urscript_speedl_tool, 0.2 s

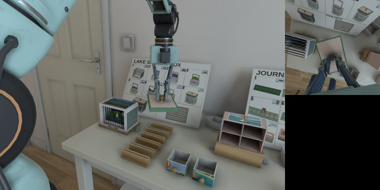R 76 222 654, 1 100 0, 100 -1 3, 18. Base. Camera 400, 0 33 95, 100 -1 0

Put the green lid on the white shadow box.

speedl(in_tool([0.059, -0.116, 0.001, -0.01, 0.01, -0.70]), a=5)
rq_move(238)
set_base([0.000, 0.000, 0.00])
